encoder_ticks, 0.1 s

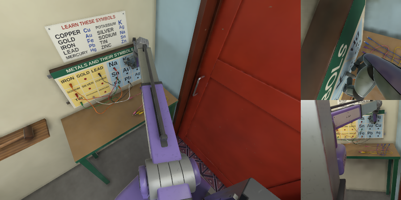R joints 35 97 251 24 -82 80, 766 -356 279, 55 67 -49, -2 -58 -82, 5, tips 18 30 104, 18 67 105, 6 34 83, -9 30 75, -18 31 65. Torso joints 656. Base. Camera 13 115 855, 48 -46 -74, -69 -72 0
2449,3150,251,2323,1114,2956,5,18,30,104,18,67,105,6,34,83,-9,30,75,-18,31,65,656,0,0,2048

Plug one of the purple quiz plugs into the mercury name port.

2463,3157,244,2326,1102,2946,9,18,27,104,18,68,105,6,35,86,-8,31,78,-18,32,71,656,0,0,2048
